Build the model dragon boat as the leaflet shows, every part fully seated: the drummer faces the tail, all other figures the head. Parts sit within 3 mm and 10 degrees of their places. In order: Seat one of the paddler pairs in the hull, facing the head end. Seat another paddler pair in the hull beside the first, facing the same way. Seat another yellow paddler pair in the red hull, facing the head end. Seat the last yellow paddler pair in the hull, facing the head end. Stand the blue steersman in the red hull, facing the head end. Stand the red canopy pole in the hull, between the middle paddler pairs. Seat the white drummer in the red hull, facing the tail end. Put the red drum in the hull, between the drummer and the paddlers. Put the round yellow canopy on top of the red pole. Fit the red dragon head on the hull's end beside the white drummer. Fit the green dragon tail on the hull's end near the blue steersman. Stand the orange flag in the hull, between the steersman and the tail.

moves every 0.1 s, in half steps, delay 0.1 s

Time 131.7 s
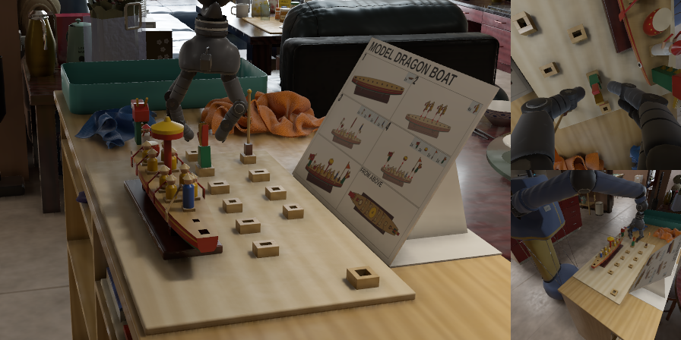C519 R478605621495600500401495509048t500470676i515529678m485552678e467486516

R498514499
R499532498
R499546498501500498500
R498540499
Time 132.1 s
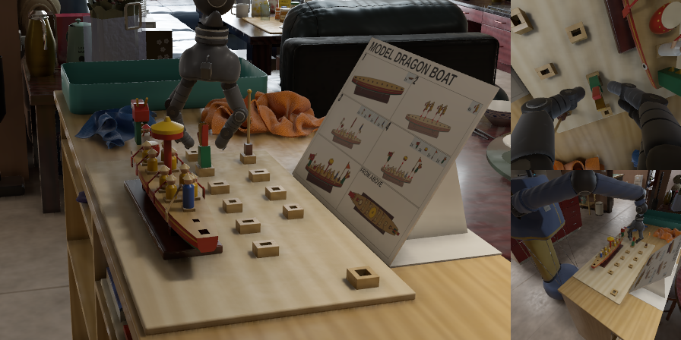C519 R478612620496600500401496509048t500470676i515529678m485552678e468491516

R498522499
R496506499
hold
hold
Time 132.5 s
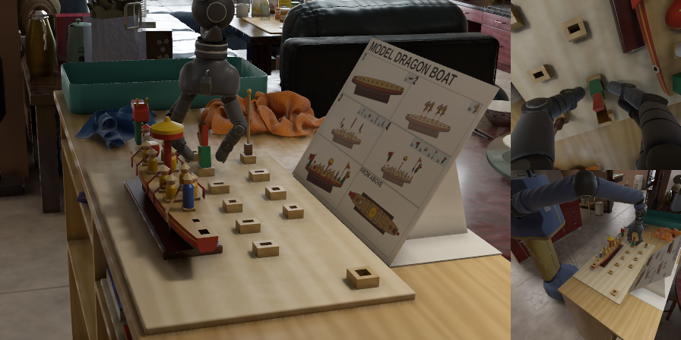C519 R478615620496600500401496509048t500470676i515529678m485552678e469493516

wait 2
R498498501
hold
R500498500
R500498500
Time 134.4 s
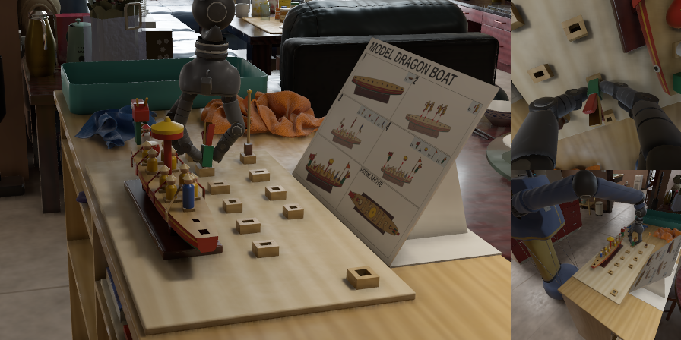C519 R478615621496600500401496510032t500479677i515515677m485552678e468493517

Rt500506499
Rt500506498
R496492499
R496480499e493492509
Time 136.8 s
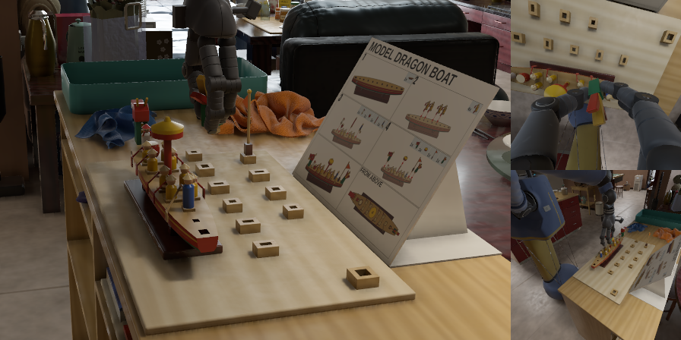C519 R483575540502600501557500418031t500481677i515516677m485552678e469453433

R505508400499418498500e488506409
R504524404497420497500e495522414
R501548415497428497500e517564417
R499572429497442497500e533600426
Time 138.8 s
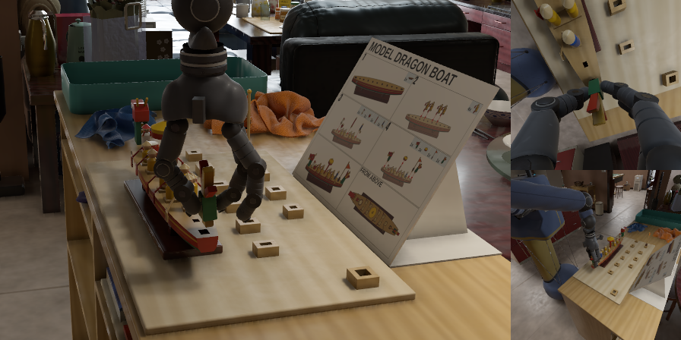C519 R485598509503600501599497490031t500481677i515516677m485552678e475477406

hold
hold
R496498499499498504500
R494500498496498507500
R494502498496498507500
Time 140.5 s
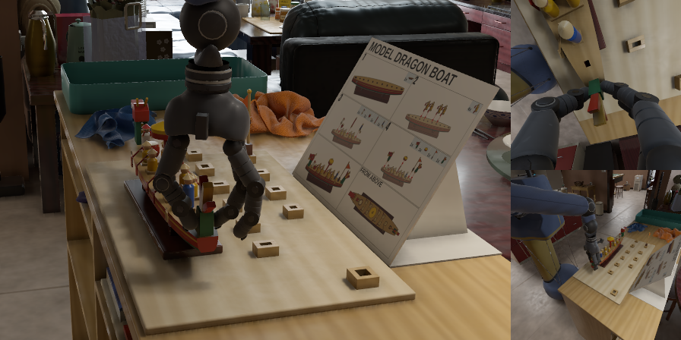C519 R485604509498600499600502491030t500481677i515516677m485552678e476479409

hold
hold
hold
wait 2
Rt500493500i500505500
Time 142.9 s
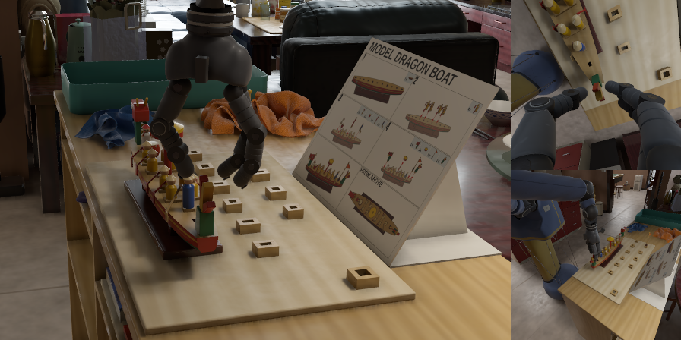C519 R485585514498600499597502478042t500474677i515525678m485552678e474470413

R511496605498574499500
R509498612498580499500e520498609
R508496614498582499500e515500610
R509496617499582498500e513508609
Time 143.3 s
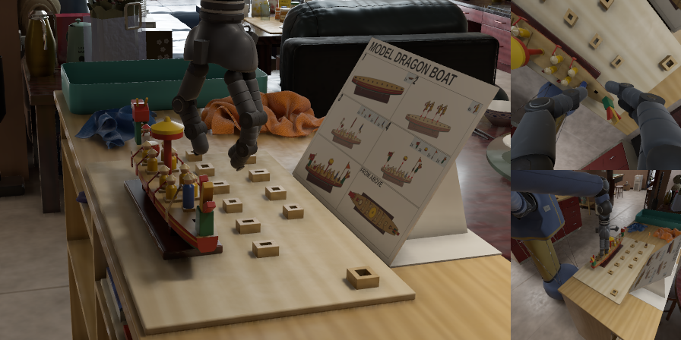C519 R488585537497600498572501430042t500474677i515525678m485552678e478469436

R512496615499582498500e512518609
R512498615499584498500e508520608
R510498615499584498500e503520611
R509498617499584498500e489500615
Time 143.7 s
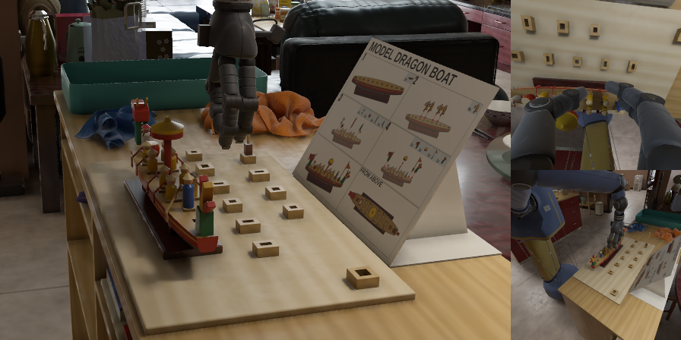C519 R490585562496600498518499402042t500474677i515525678m485552678e479472461

R509496617499582498500e485504616
R509494617499582498500e485520614
R512496615498584499500e476514616
R512498613498584499500e471516621
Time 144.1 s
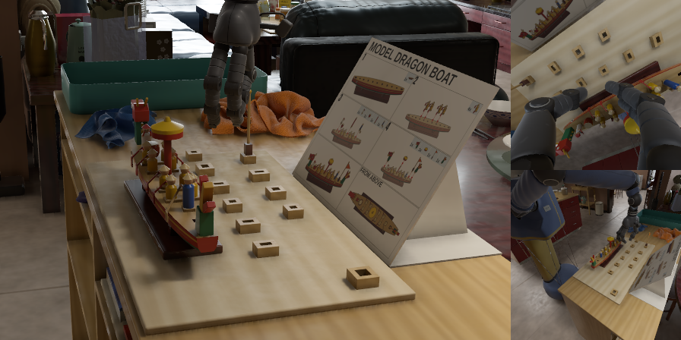C519 R493584587495600499458497410042t500474677i515525678m485552678e474472486

R512496615497582497500e469528620
R509498617497582497500e457526625
R511498617497582497500e450534627
R510504615497582497500e448554629
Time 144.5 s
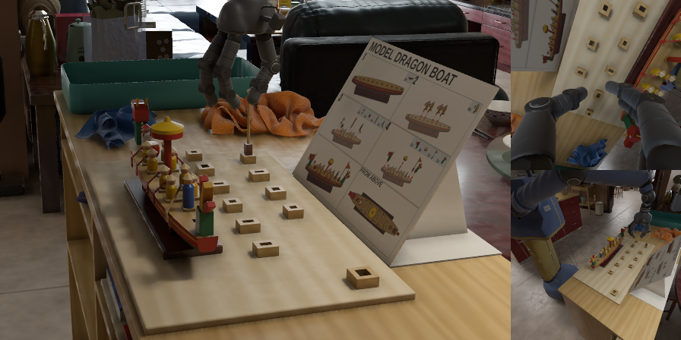C519 R496585612494600499413494451042t500474677i515525678m485552678e465477513

R510516608497580497500e443570632
R509542596497570497500e439578624
R508564577499556498500e444578607
R505574549501536498500e461566572
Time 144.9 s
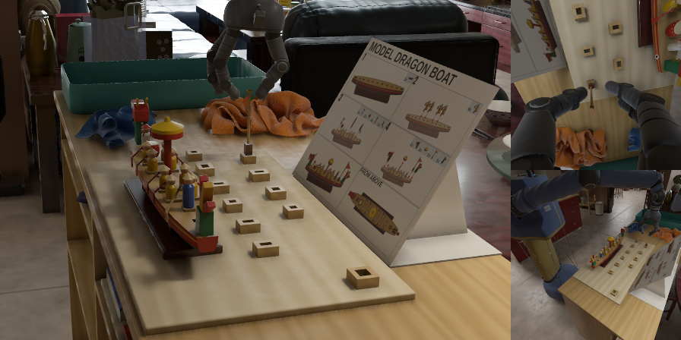C519 R498591634494600499400494504042t500474677i515525678m485552678e453491538

R501570525501520498500e481556540
R500550506
R501526498
R499508498
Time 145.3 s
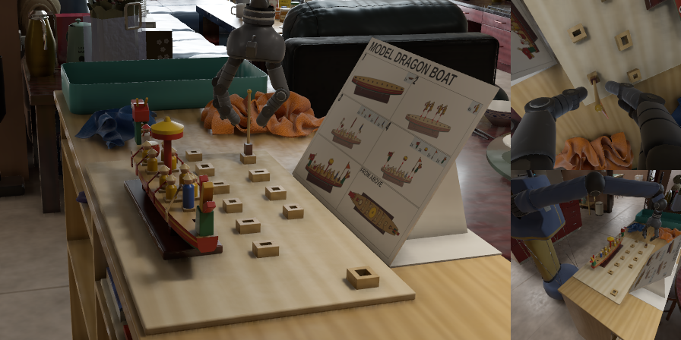C519 R499604640494600499402494518042t500474677i515525678m485552678e451498542

R496500499501500498500
hold
hold
hold
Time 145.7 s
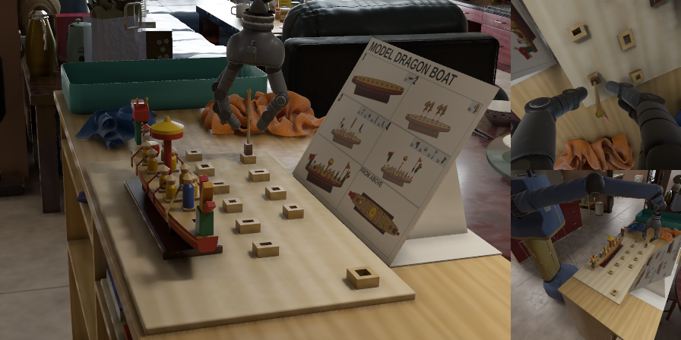C519 R499605640494600500402495518042t500474677i515525678m485552678e451498542

hold
hold
R497498497
R497498495
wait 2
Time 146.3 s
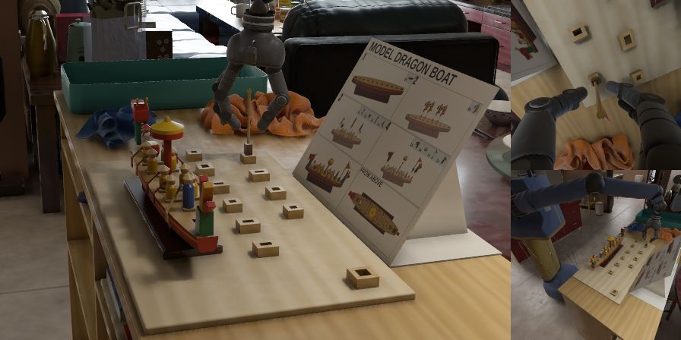C519 R499605639494600500402495518042t500474677i515525678m485552678e452498541

hold
R496506499
R497516497
R497534495
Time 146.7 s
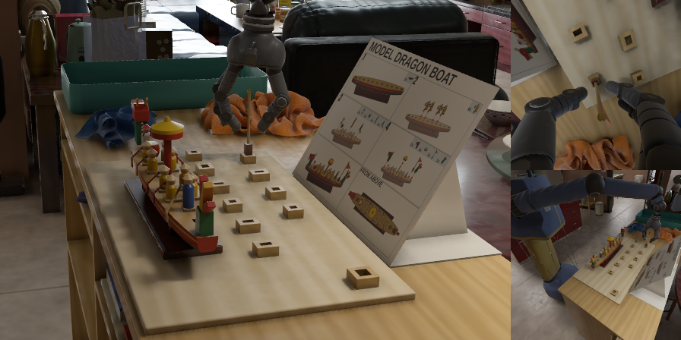C519 R499607639494600500402495518042t500474677i515525678m485552678e452499541

R497544495
R497540497
R496524499501500498500
R496508499
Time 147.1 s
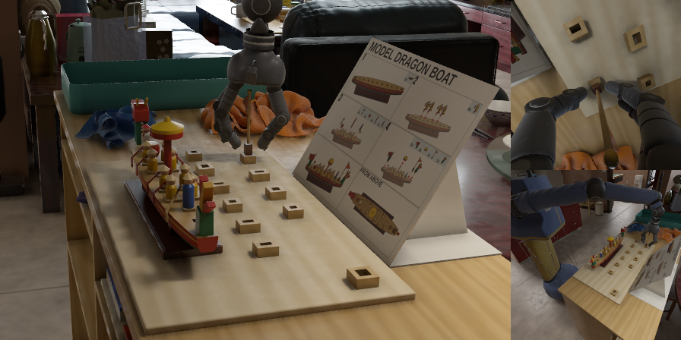C519 R499615639495600500402495518042t500474677i515525678m485552678e454504541

hold
hold
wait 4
R496496501
hold
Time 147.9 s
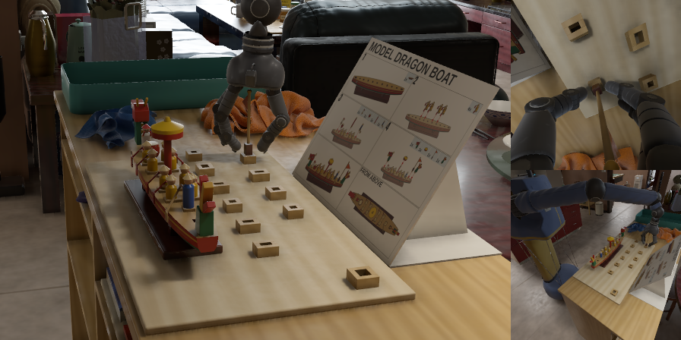C519 R499615639495600500402495518042t500474677i515525678m485552678e454504541

hold
hold
Rt500507501i500492499
hold
Rt500508500i500492499
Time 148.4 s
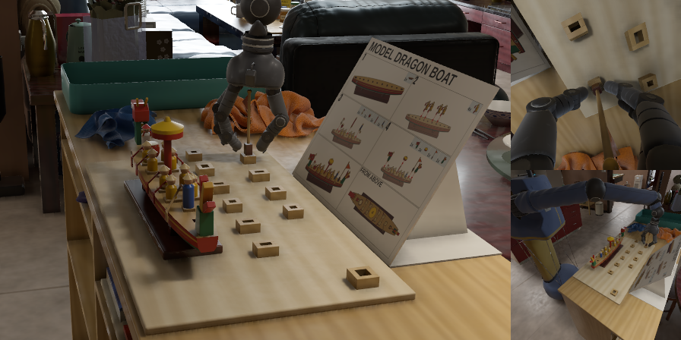C519 R499615639495600500402495517035t500479677i515519677m485552678e454504541

Rt500505499i500492498
Ri500492498
Ri500492498
Rt500502500i500492498
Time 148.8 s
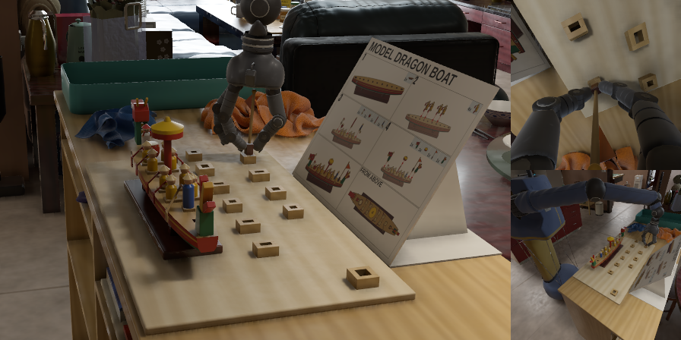C519 R499615639495600500402495517027t500482677i515513676m485552678e454504541

Rt500504499i500492497
Rt500506499i500491497
Rt500507498i500490496
Rt500508497
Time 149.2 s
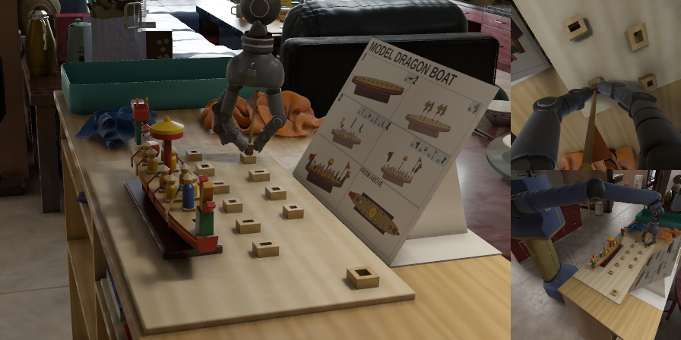C519 R499615639495600500402495518026t500483677i515511676m485552678e454504541

Rt500508497
hold
R496492499
R496480499
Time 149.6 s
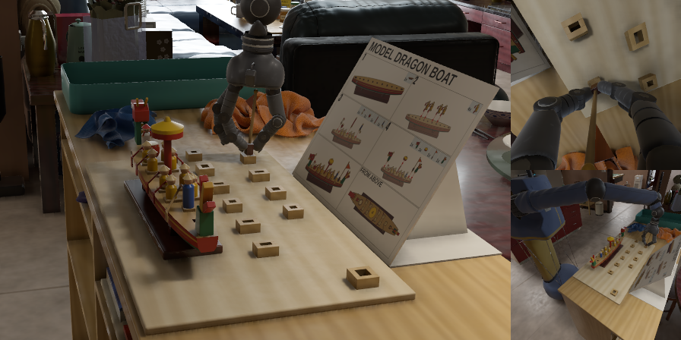C519 R499615639495600500402495518026t500484677i515512676m485552678e454504541

R497454497
R495428495500496500500
R493406481500486500500
R489398464500474500500
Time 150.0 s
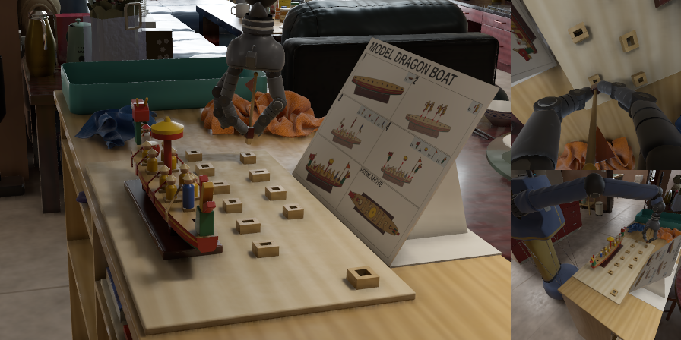C519 R498602637495600500401495513026t500484677i515512676m485552678e454495538

R488404437502454499500
R486422415502438499500
R484448398502426499500e531414401
R480474391502418501500e528426400
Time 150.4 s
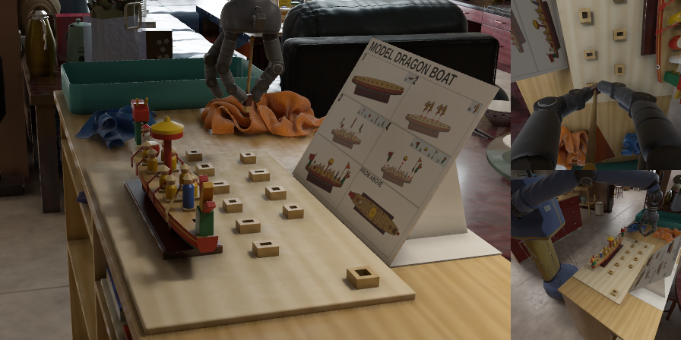C519 R496585621498600500404498471026t500484677i515511676m485552678e461474517

R478490390502416501500e537458396
R478496390501416498500e537474396
R481500389501418498500e539488395
R480498391500418500500e533488397
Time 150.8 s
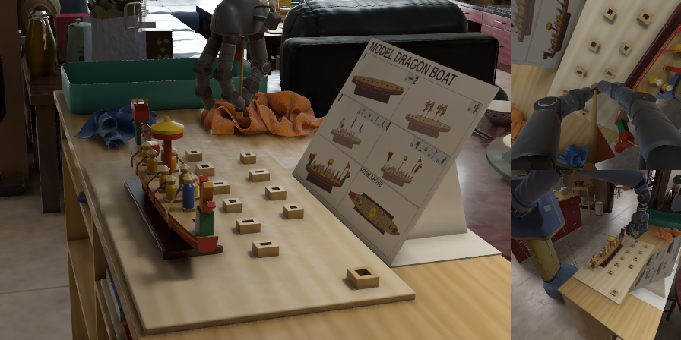C519 R492584597499600501439500421026t500484677i515511676m485552678e468465493

R478498390500416500500e533500395
R478496390501416498500e526500397
R480498391499418498500e515492400
R480496391499418498500e517504399
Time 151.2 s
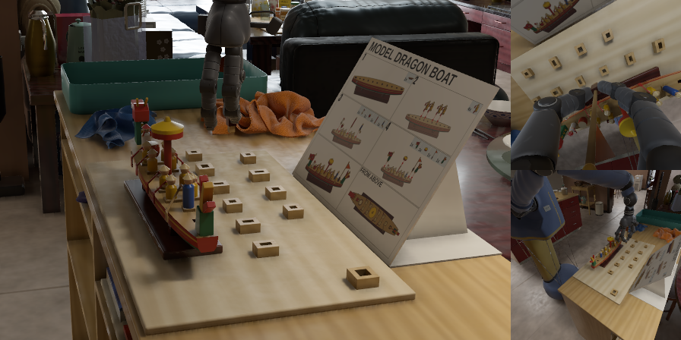C519 R489584574501600501497501400026t500484677i515511676m485552678e473462469

R478496392498418499500e515506398
R480498393498416499500
R480498393497416497500
R480496393497418497500
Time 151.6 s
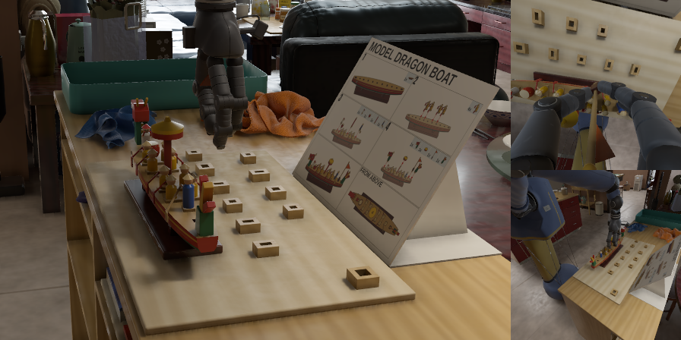C519 R485584550503600501556499417026t500484677i515512676m485552678e475461446

R480496393496418499500e488490401
R481500395496420499500e488500401
R482514406496428499500e503536405
R484530421496440499500e511552422
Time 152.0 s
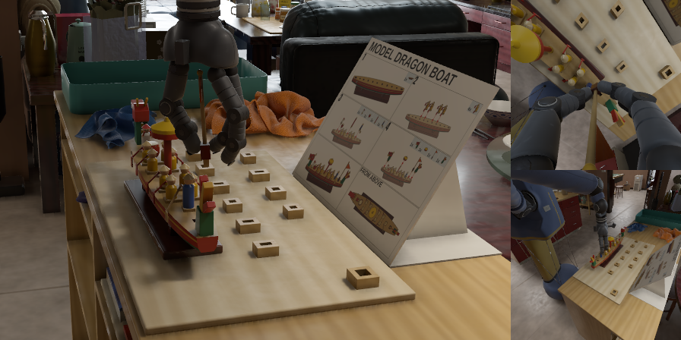C519 R482585528504600502592497461026t500484677i515511676m485552678e473462424

R490550447496460499500e517554453
R493558473498476499500e523564475
R494546490498490499500e522556489
R497526495
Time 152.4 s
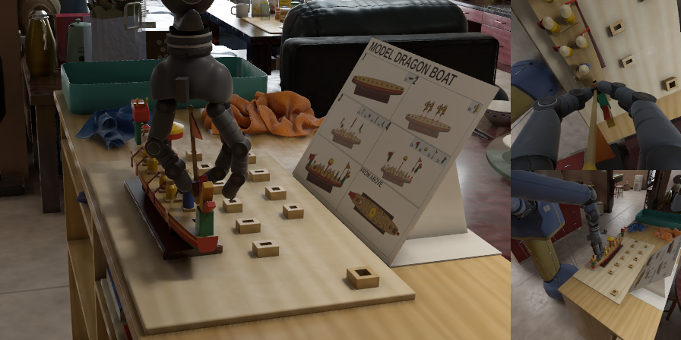C519 R481597520504600501598496481026t500484677i515512676m485552678e476474417

R496508499
hold
hold
hold
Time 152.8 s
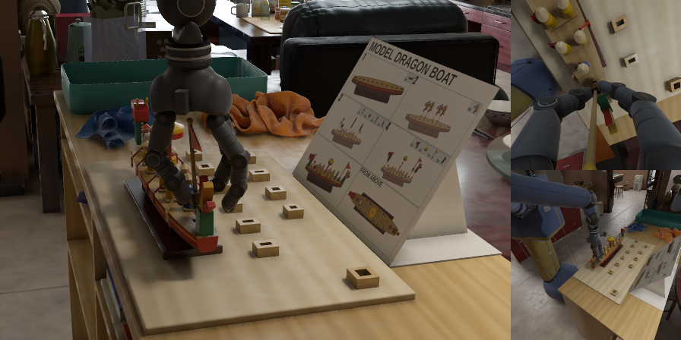C519 R481598520505600501598496481026t500484677i515511676m485552678e477475417

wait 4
R498496501
R497496503
hold
R498496501
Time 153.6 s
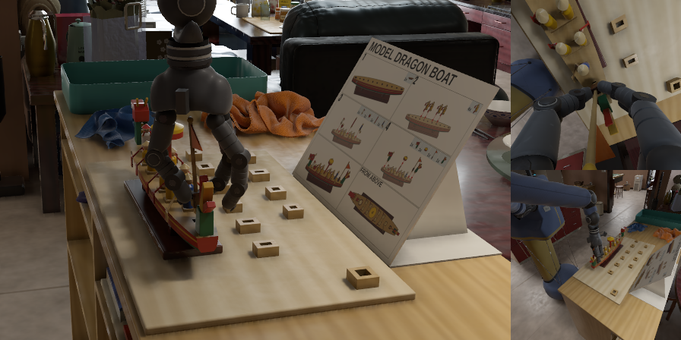C519 R481598520505600501598496481026t500484677i515511676m485552678e477475418

hold
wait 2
R498498499499502504500
R498500499498506508500
R498502499497508510500
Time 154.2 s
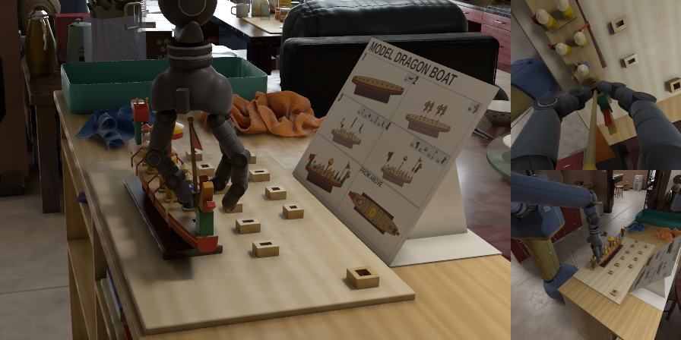C519 R481598520503600501598497480026t500484677i515511676m485552678e477475418

R498504499495508509500
R498504499
R498506501
R496506499
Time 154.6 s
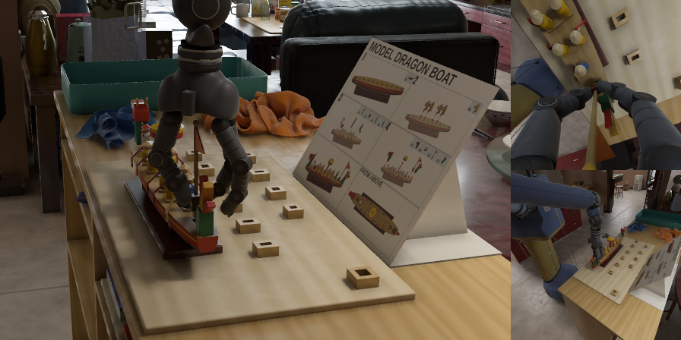C519 R481600520498600498597502476026t500484677i515512676m485552678e478476420

R496506499
R498506499
R498508501
R498508501
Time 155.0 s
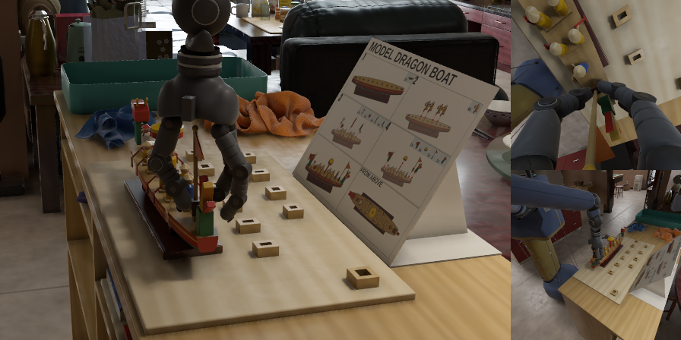C519 R481602520498600498597502476026t500484677i515511676m485552678e478477420

R498506501
R498506499
R496506499
hold
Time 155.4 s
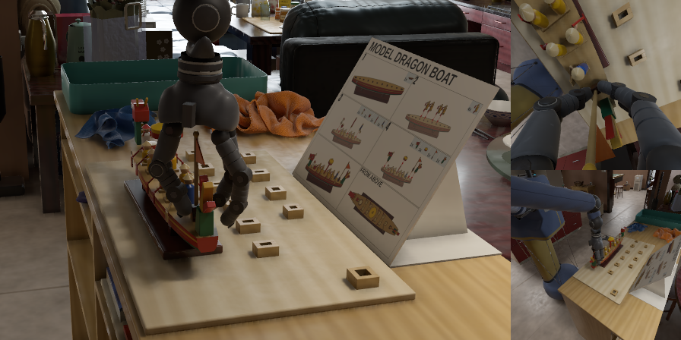C519 R481604520498600498597502476026t500484677i515511676m485552678e479478420

R498496499
Rt500500499i500491497
Ri500491496
Ri500490496
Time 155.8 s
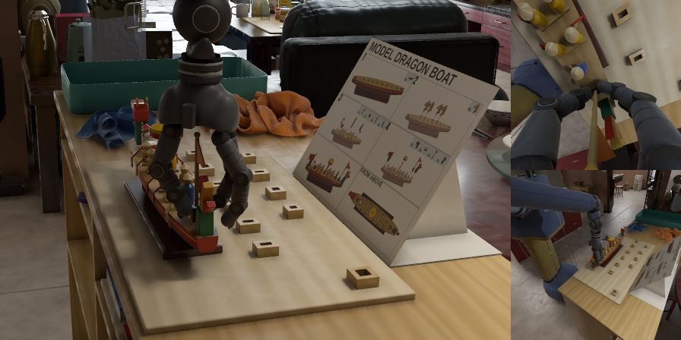C519 R481603520498600498597502476027t500482677i515511676m485552678e479478420

Rt500504499i500490496
Rt500508498i500491496
R496498501t500501498i500504499
Rt500499498
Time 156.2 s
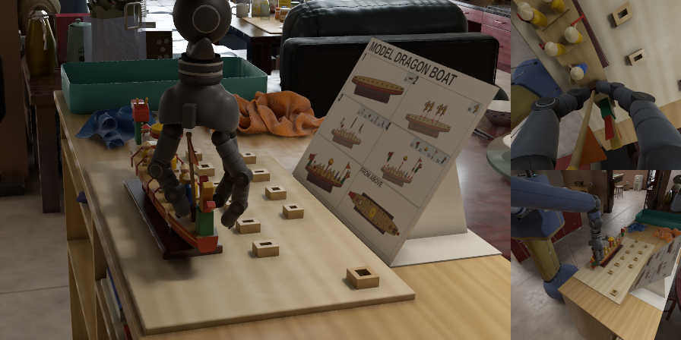C519 R481603520498600498597502476027t500481677i515509675m485552678e479478420

Rt500497498i500504499
Rt500495500i500504499
Rt500497501i500506500
Rt500500501i500504502
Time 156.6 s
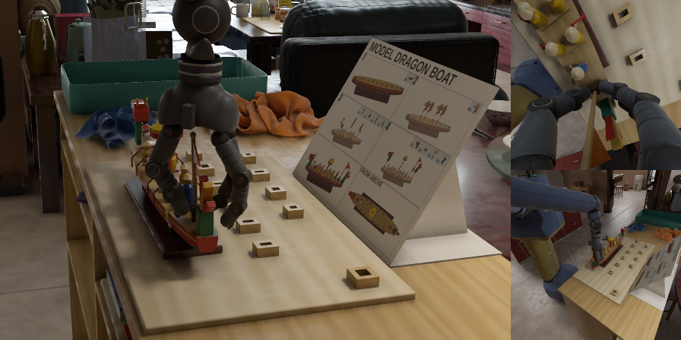C519 R481604520498600498597502476033t500478675i515515674m485552678e479478420

Rt500502501i500501502
hold
Rt500502500i500500501
Rt500501500i500501502
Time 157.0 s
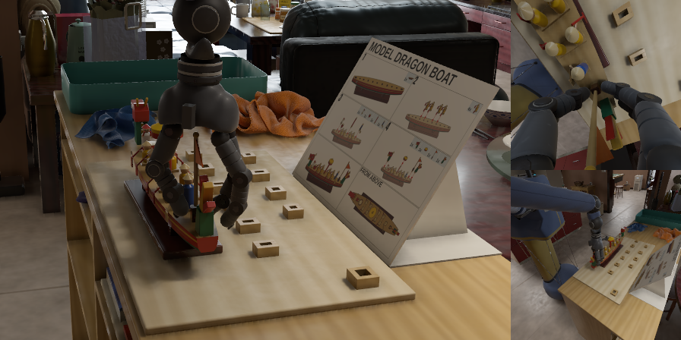C519 R481604520498600498597502476033t500479677i515517676m485552678e479478420

hold
hold
hold
hold
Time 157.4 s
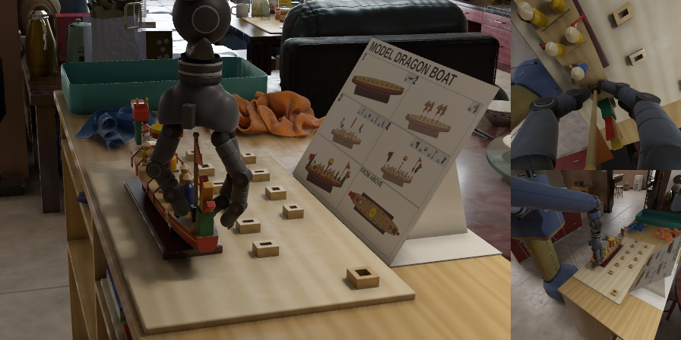C519 R481604520498600498597502476033t500480676i515519678m485552678e479478420

hold
hold
hold
R498488501
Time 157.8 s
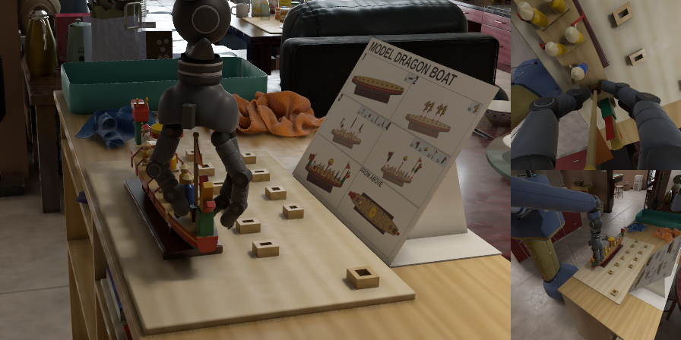C519 R481604520498600498597502476033t500480676i515519678m485552678e479478420

R498476501
R498456501
R496442499
R496432501
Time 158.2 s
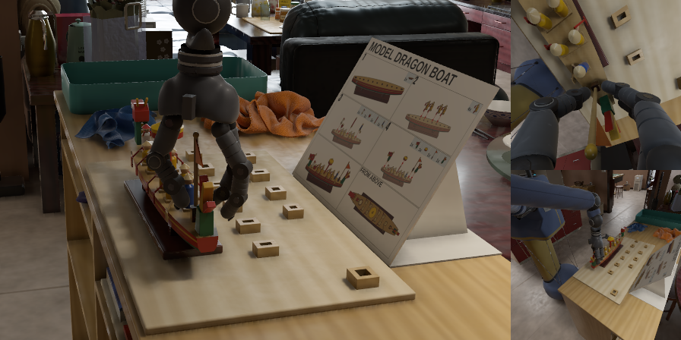C519 R481597520498600499597502476033t500480676i515519678m485552678e477475418

R498428501e484470489
R498428501e484468491
R498428501e486472492
R498430501e486472492
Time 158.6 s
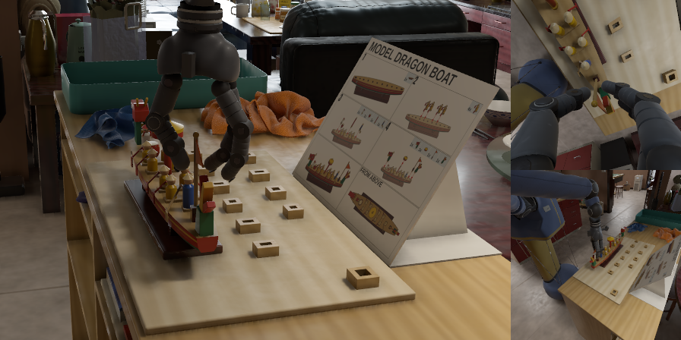C519 R481583520498600499597502476033t500480676i515519678m485552678e474468416

R498436501e486474492
R498452501
R498468501
hold
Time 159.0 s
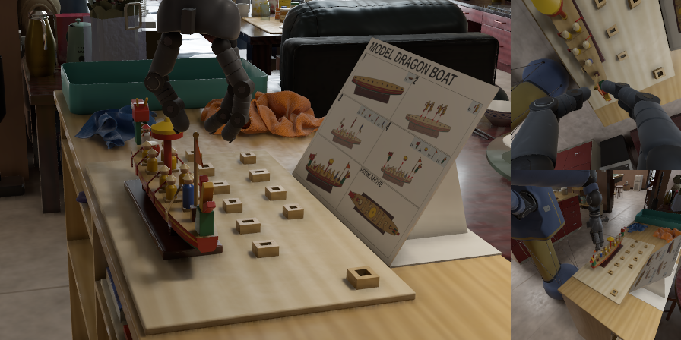C519 R481571520498600498597502476033t500480676i515519678m485552678e471463415

R496494501
hold
hold
R490492497t500487500i500513500m500479500e495492495
